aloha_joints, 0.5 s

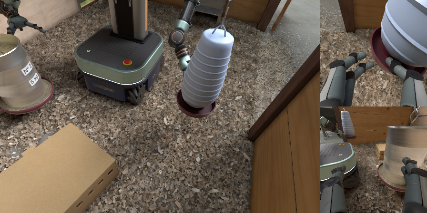R joints -21 41 48 -44 92 127, 245 -391 326, 41 89 -19, 91 -41 6, 126, tips 0 -75 146, 12 74 147, -12 74 147. L joints -51 20 99 126 45 40, 162 490 248, 41 64 -65, 91 -37 20, 35, tips 0 37 145, 12 -25 146, -12 -6 146. Torso joints 300. Camera 817 533 825, -62 -20 -76, -37 93 6
[-0.888, 0.341, 1.720, 2.193, 0.788, 0.691, 0.28, 0.000, 0.037, 0.145, 0.012, -0.025, 0.146, -0.012, -0.006, 0.146, -0.368, 0.716, 0.844, -0.769, 1.606, 2.224, 1.00, 0.000, -0.075, 0.146, 0.012, 0.074, 0.147, -0.012, 0.074, 0.147, 0.300]

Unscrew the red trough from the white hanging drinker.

[-0.564, 0.116, 1.689, 2.349, 1.307, 0.632, 0.29, 0.000, 0.038, 0.145, 0.012, -0.025, 0.146, -0.012, -0.007, 0.145, -0.367, 0.715, 0.844, -0.769, 1.607, 2.224, 1.00, 0.000, -0.075, 0.146, 0.012, 0.074, 0.147, -0.012, 0.074, 0.147, 0.300]
